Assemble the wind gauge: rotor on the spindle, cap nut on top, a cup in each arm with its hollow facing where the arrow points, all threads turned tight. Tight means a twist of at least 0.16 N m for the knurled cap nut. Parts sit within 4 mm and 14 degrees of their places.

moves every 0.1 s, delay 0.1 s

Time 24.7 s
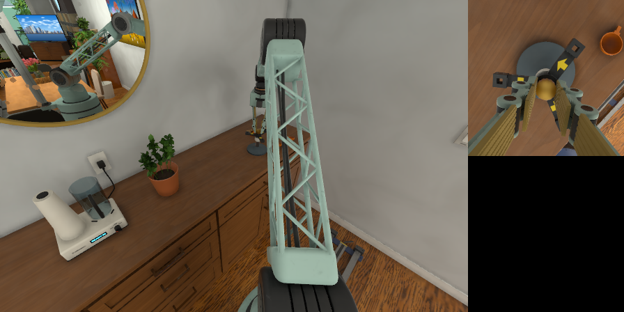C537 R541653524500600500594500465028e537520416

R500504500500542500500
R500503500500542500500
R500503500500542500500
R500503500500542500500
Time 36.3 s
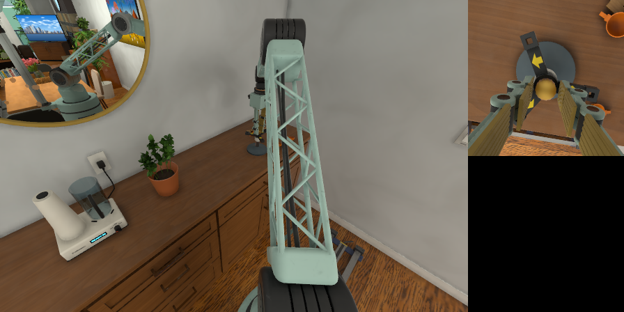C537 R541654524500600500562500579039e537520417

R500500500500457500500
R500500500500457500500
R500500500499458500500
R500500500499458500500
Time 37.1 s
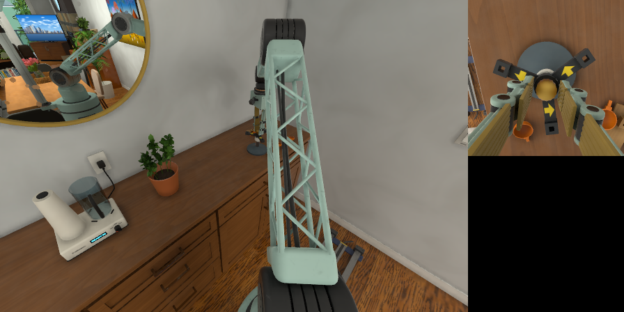C537 R541654524500600500445500583039e537520417

R500500500500457500500
R500500500500458500500
R500500500500458500500
R500500500499458500500
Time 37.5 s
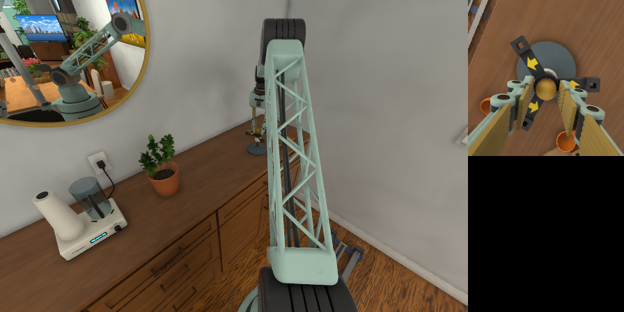C537 R541654524500600500406500535039e537520416

R500500500499458500500
R500501500500457500500
R500500500500457500500
R500498500500458500500
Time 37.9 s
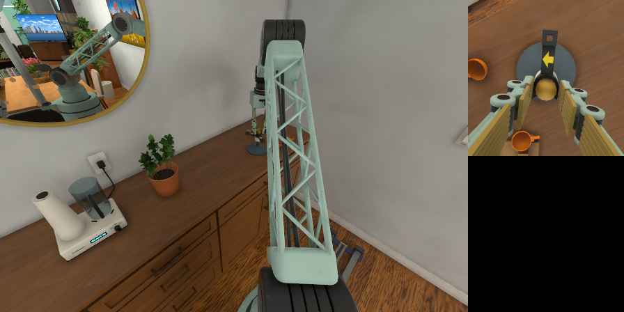C537 R541654524500600500404500474039e537520416

R500500500500458500500
R500500499500458500500
R500500500500458500500
R500501501500458500500
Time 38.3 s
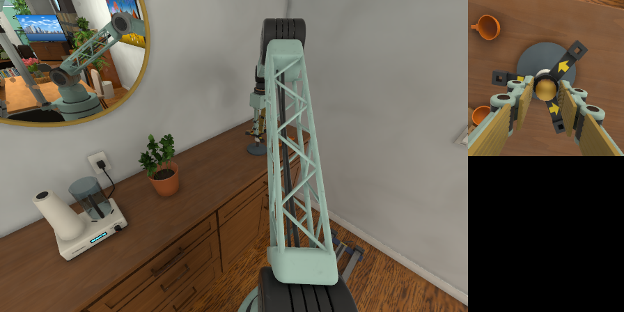C537 R541653524501600500437500422039e537520416

R500501500499457500500
R500499499500457500500
R500500500500458500500
R500499500500458500500
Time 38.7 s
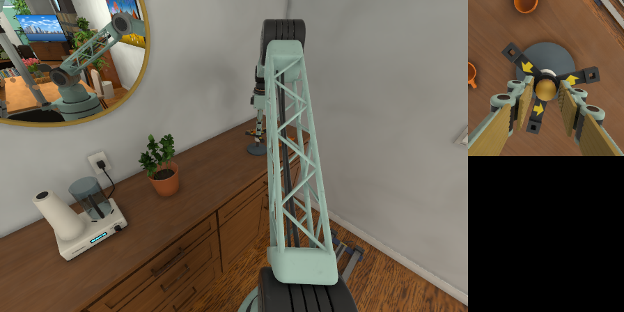C537 R541654523501600500495500400039e537520416

R500500500499458500500
R500501500500458500500
R500500500500458500500
R500500500500457500500
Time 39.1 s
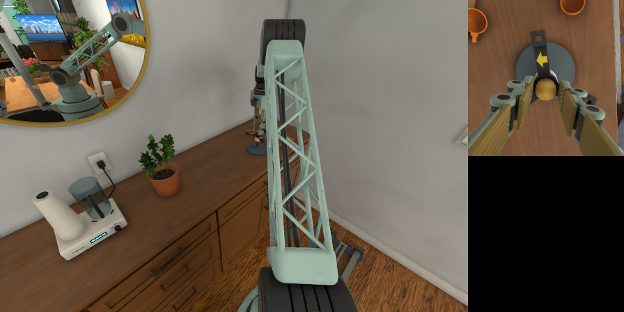C537 R541654524501600500554499416039e537520416

R500500500500465500500
R500500500500482500500
hold
hold
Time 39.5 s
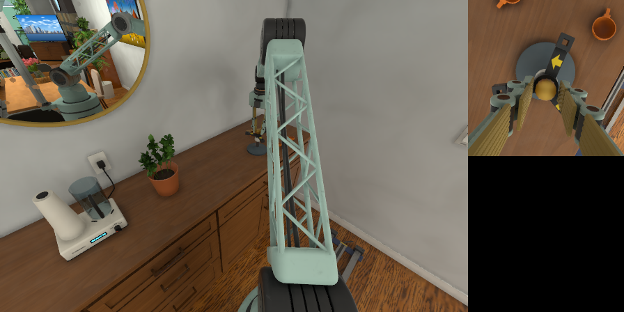C537 R541654524501600500586499450039e537520416

hold
R500500500500501500461
R500500500500505500500
R500500500500520500500
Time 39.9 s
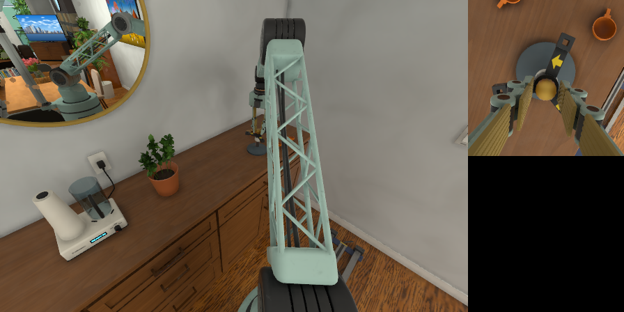C537 R541654524501600500586499448039e537520416

R500500500500534500500
R500500500500541500500
R500500500500542500500
R500500500500543500500
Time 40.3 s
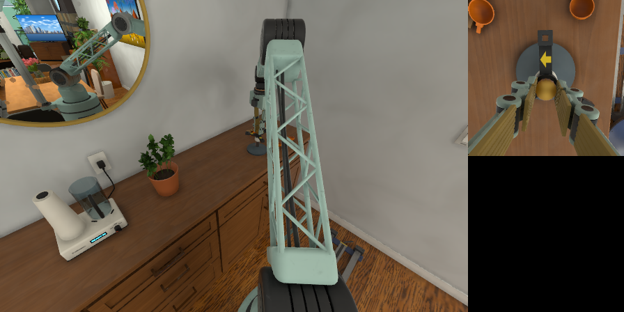C537 R541654524501600500551499414029e537520416

R500500500500543500500
R500500500500543500500
R500500500500542500500
R500500500501542500500
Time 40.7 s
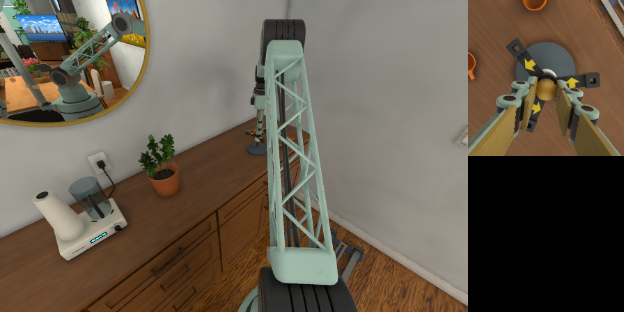C537 R541654524500600499491499400028e537520417

R500500500501542500500
R500500500500543500500
R500500500500543500500
R500500500500542500500
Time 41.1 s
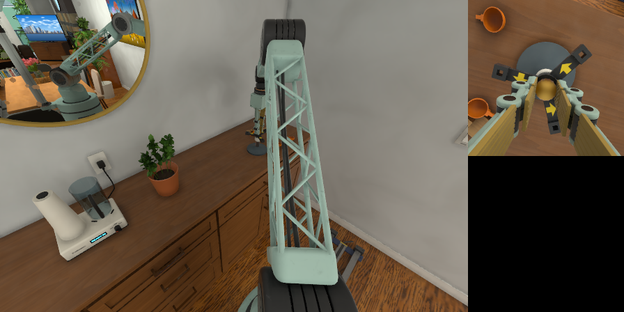C537 R541654524500600500435500424028e537520417

R500500500500542500500
R500500500500543499500
R500500500500543499500
R500500500500542500500
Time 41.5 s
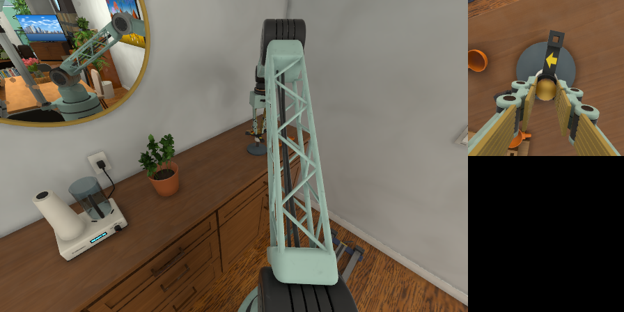C537 R541654524500600500403500477028e537520417

R500500500501542500500
R500500500500542499500
R500500500500543499500
R500500500500543500500
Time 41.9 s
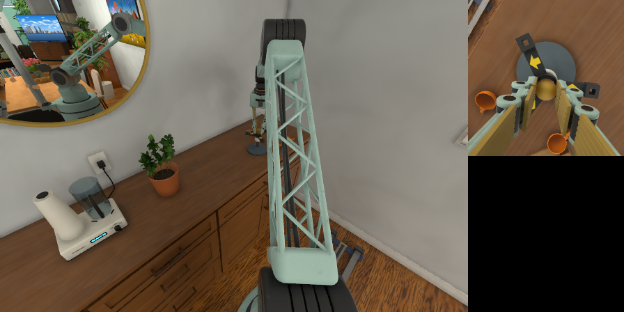C537 R541654524500600500407500538028e537520416

R500500500500542500500
R500500500500542500500
R500500500500543500500
R500500500500543500500
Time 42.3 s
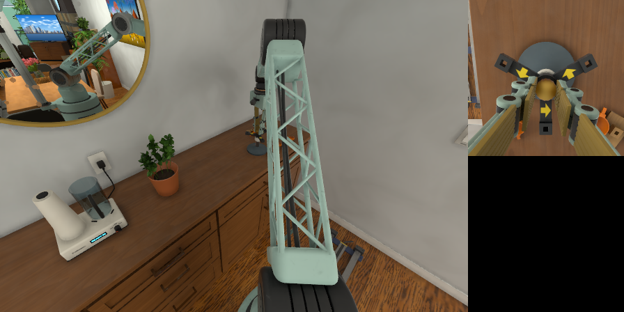C537 R541654524500600500447500585028e537520417

R500500500500542500500
R500500500500542500500
R500500500500543500500
R500500500500543499500
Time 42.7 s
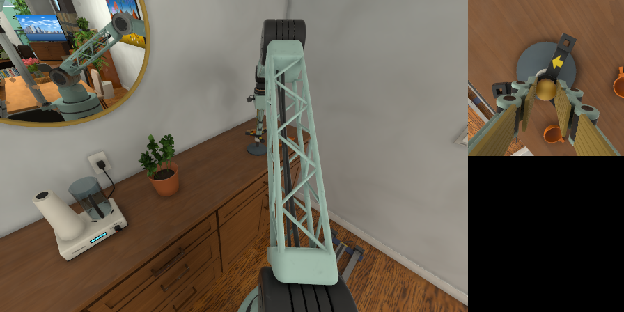C537 R541654524500600500507500600028e537520417

R500500500500542499500
R500500500500542500500
R500500500501542500500
R500500500501543500500
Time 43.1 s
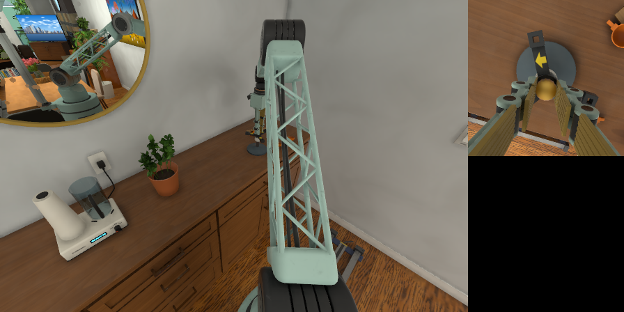C537 R541654524500600499564500577028e537520417

R500500500500537500510
R500500500500520500500
R500500500500499500500
R500500500500478500500
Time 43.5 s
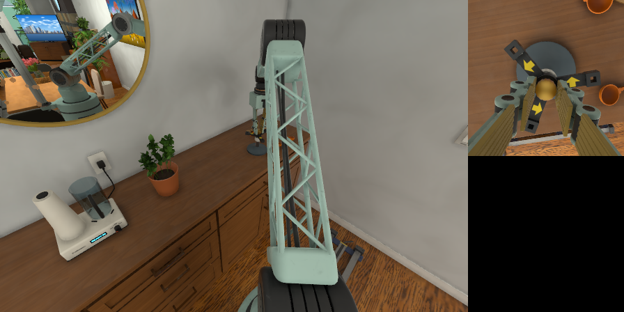C537 R541654524500600499589500545037e537520417

R500500500500464500500
R500500500500458500500
R500500500500457500500
R500500500500457500500
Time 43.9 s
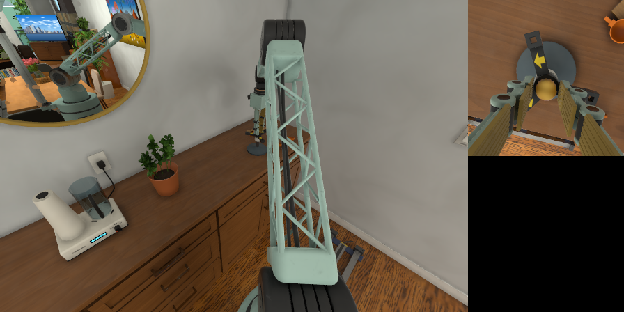C537 R541654524500600500555500583039e537520417

R500500500500457500500
R500500500500457500500
R500500500500458500500
R500500500500458500500
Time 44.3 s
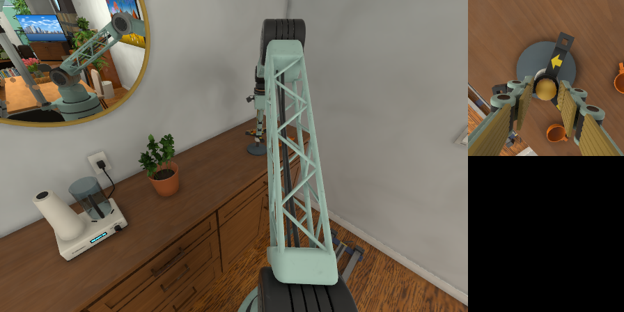C537 R541654524501600500496500600039e537520417

R500500500500458500500
R500501500499458500500
R500501500499458500500
R500500500500457500500
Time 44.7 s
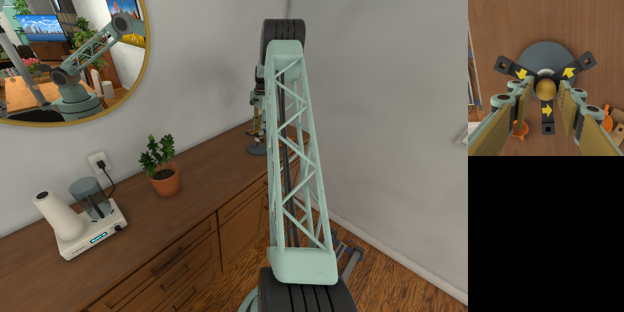C537 R541654524501600500439501579039e537520417

R500499500500457500500
R500499500500458500500
R500500500500458500500
R500500500500458500500
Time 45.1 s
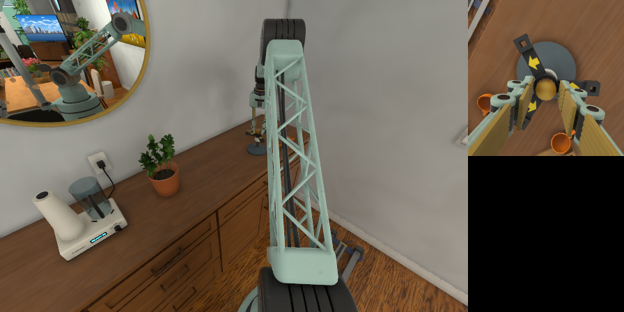C537 R541654524501600500404501528039e537520416

R500500500499458500500
R500501500499457500500
R500501500500457500500
R500499500500458500500
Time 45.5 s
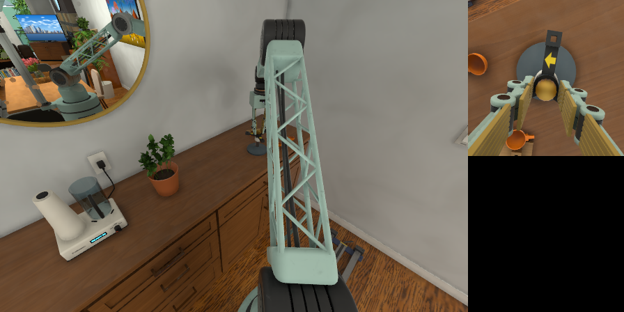C537 R541654524501600500406500466039e537520417

R500499500500458500500
R500501500500457500500
R500500500500457500500
R500500500500458500500
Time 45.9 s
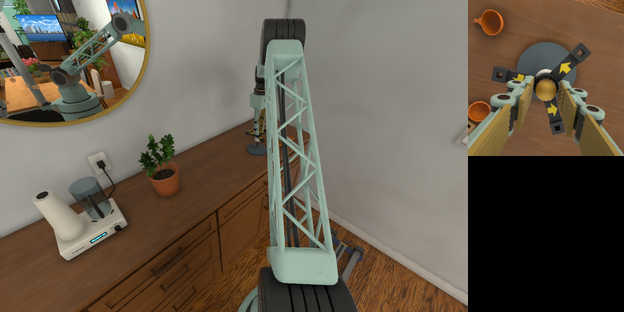C537 R541654524501600500444500417039e537520417

R500500500499458500500
R500500500499458500500
R500500500500458500500
R500500500500458500500
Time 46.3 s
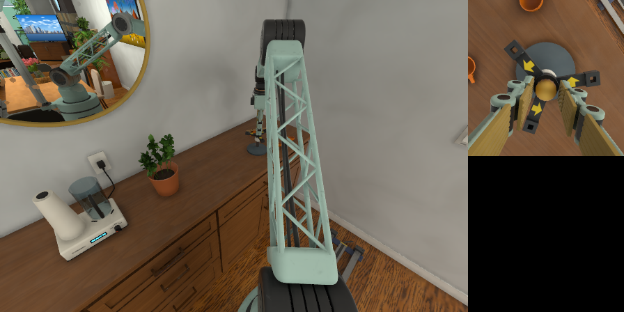C537 R541654524501600499502499400039e537520417

R500499500500457500500
R500500501500457500500
R500500500500458501500
R500500500500458500500
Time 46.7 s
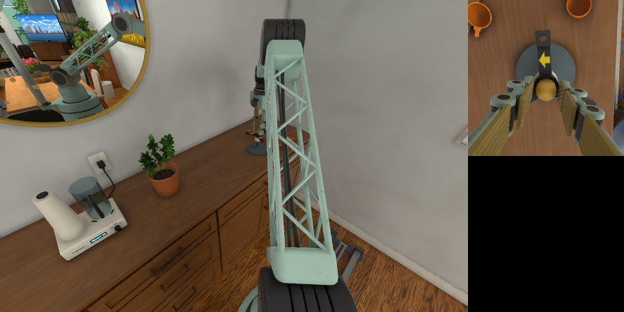C537 R541654524501600500560500420039e537520417

R500501500500465500500
R499500500500482500500
R501500500500495500500
R500500500
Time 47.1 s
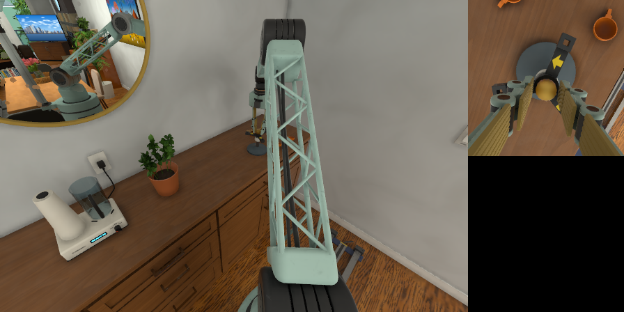C537 R541654524500600500587500450039e537520417

hold
R500500500500501500461
R500500500500503500500
R500500500500511500500
R500500500500526500500
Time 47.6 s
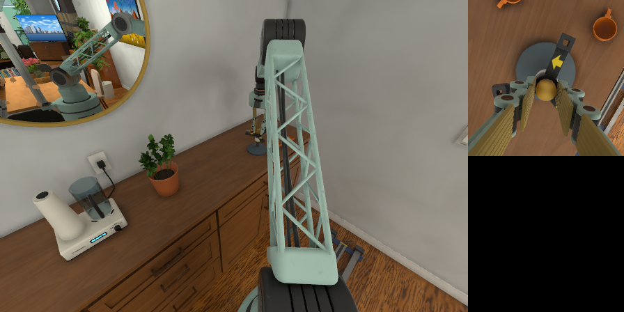C537 R541654524501600500586500448029e537520416

R500500500500538500500
R500500500500542500500
R500500500500542500500
R500500500500542500500
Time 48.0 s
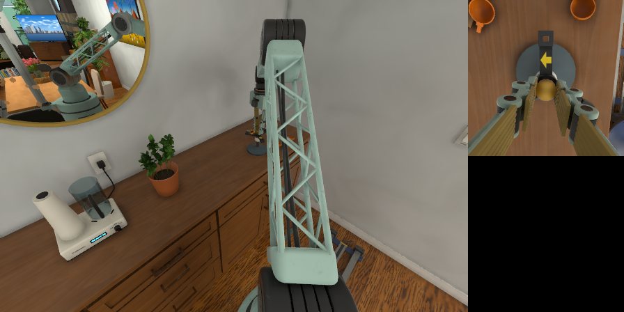C537 R541654524500600500553500415028e537520417

R500500500500543500500
R500500500500543500500
R500500500500542500500
R500500500500542500500
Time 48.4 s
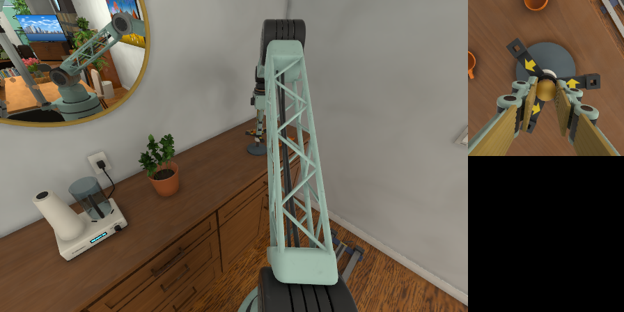C537 R541654524500600500493500400028e537520417

R500500500500543500500
R500500500500543500500
R500500500500542500500
R500500500500542500500
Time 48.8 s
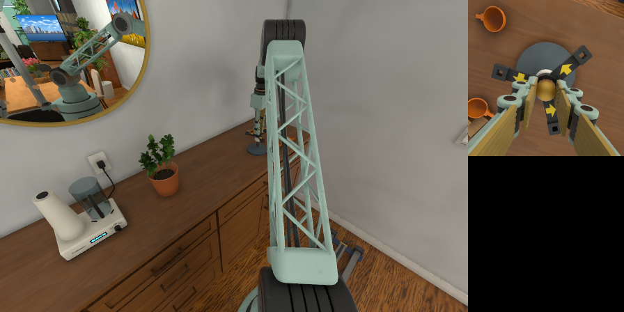C537 R541654524500600500436500423028e537520417

R500500500500543499500
R500500500500543499500
R500500500500542499500
R500500500501542500500
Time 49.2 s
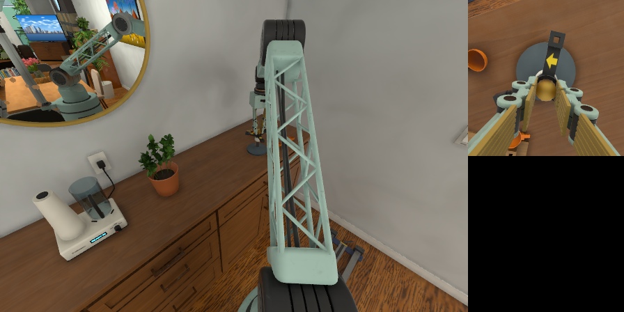C537 R541654523500600499403500475028e537521417

R500500500501542499500
R500500500500543499500
R500500501500543500500
R500500500500543500500
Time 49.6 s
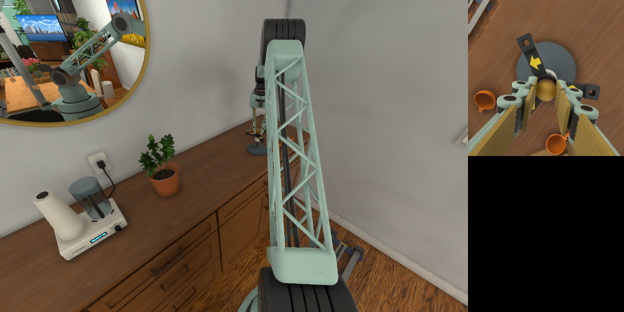C537 R541654524500600500407500536028e537520417

R500500500500542500500
R500500500500542500500
R501500500500542500500
R500500500500543499500
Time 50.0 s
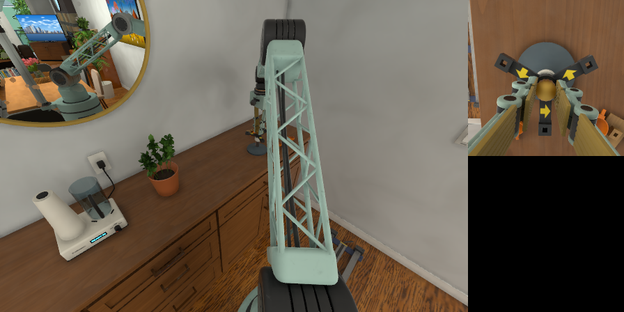C537 R541654524500600500446500584027e537520417

R501500500500543499500
R500500500500542500500
R501500500500542500500
R501500500500543500500
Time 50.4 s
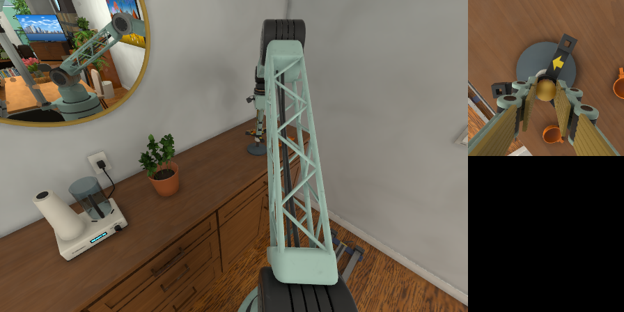C537 R541654524500600500505500600027e537520417

R500500500500543499500
R500500500500542500500
R500500500500542500500
R501500500500543500511
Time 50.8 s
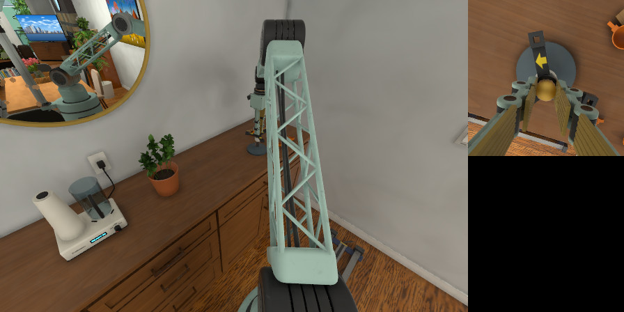C537 R541654524500600500562500578027e537520417

R501500500500531499500
hold
R500500500500490500500
R499500500500471500500
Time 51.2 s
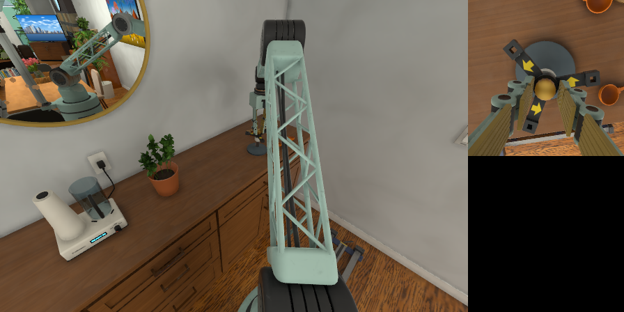C537 R542654524501600499590500545039e537521417

R499500500500460500500
R499500500500457500500
R500500500500457500500
R501500500500457500500
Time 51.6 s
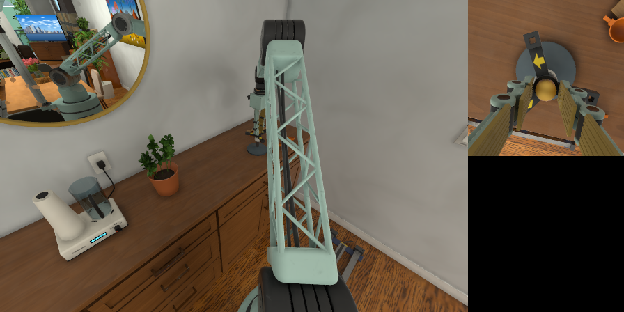C537 R541654524501600500557500582039e537520417

R500500500500457500500
R500500500499458500500
R500500499499458500500
R500500500500458500500
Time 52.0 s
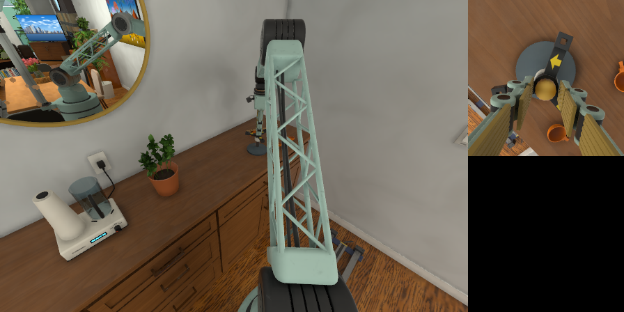C537 R541654524501600500498500600039e537520417

R500500500500457501500
R500499500500457500500
R500501500500458500500
R499500500500458500500
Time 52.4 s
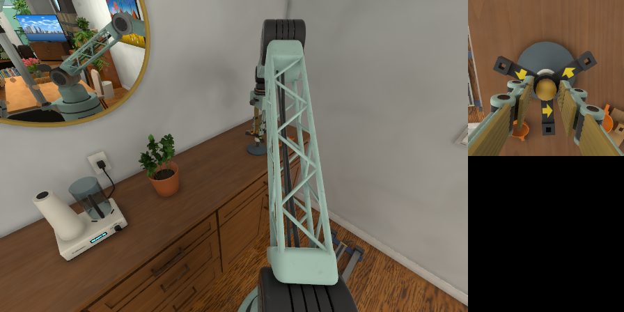C537 R541654524500600500439500579039e537520416

R500500500499458500500
R500500500499458500500
R500500500500458500500
R500500500500457500500
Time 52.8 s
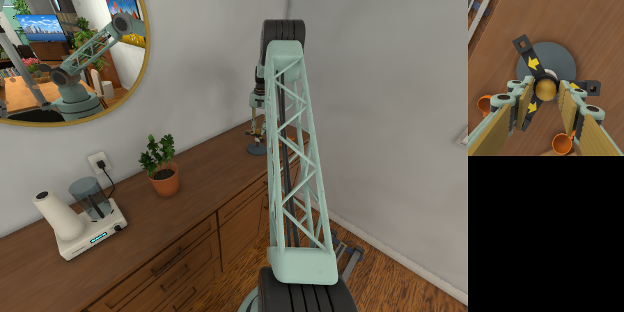C537 R541654524500600499404501529039e537520417

R500500500500457500500
R500500500500458500500
R500499500500458500500
R500500500500458500500
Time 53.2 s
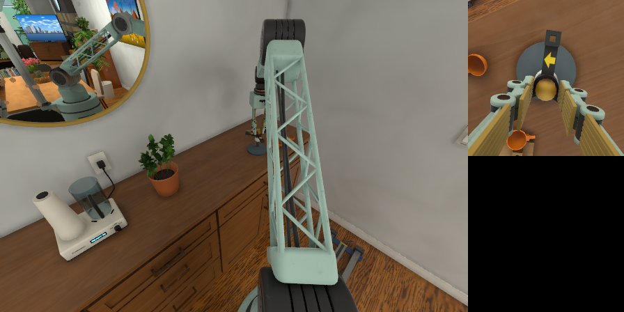C537 R541654524501600500405500468039e537520417

R500501500500457500500
R500500500499457500500
R500500500499458500500
R500500500500458500500
